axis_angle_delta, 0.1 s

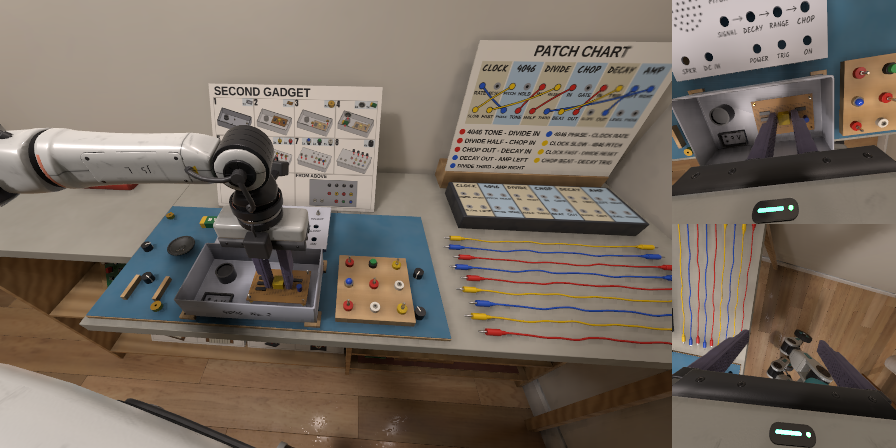R 300 -386 254, 0 0 -100, -94 -33 0, 128. L 375 209 42, 0 0 -100, 24 -97 0, 27. Base. Camera 148 24 459, 68 21 -70, 30 -95 0

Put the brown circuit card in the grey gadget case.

left position: 0.0 0.0 1.6; rotation: 0.07 -0.95 0.31 0.1
base: 0.0 0.0 0.0
